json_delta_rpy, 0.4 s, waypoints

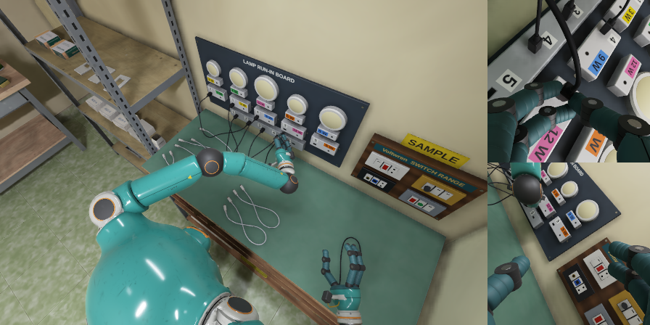R 381 -367 259, 80 60 7, 27 -46 85, 79, tips 0 -48 146, 12 47 147, -12 48 147. L 686 23 209, 78 62 -10, -30 51 81, 0, tips 0 8 144, 12 -14 147, -12 0 142. Base. Camera 104 -300 1024, 40 38 -83, 61 -79 -7

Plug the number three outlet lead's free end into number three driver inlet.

{"right": {"position": {"x": -0.1, "y": -0.1, "z": 0.3}, "thumb": {"thumb_x": 0.0, "thumb_y": 0.2, "thumb_z": -0.1}, "index": {"index_x": 0.0, "index_y": 0.1, "index_z": -0.2}, "middle": {"middle_x": 0.0, "middle_y": -0.4, "middle_z": -0.1}}, "left": {"position": {"x": 14.4, "y": 6.4, "z": -0.1}, "rotation": {"roll": -0.2, "pitch": 0.4, "yaw": -0.1}, "thumb": {"thumb_x": 0.0, "thumb_y": -14.2, "thumb_z": -7.1}, "index": {"index_x": 0.0, "index_y": 24.9, "index_z": -12.0}, "middle": {"middle_x": 0.0, "middle_y": 3.9, "middle_z": -2.7}}}
